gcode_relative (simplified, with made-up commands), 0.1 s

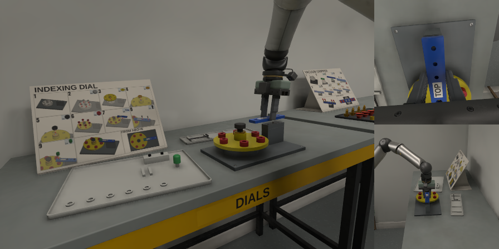R 23 -509 114, 14 0 -99, 0 100 0, 30. Camera 587 10 260, -42 -88 -22, -89 44 -6

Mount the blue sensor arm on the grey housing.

G91 G1 X-0.1 Y0.1 Z-3.4 A0.0 B0.0 C0.0 S0.3
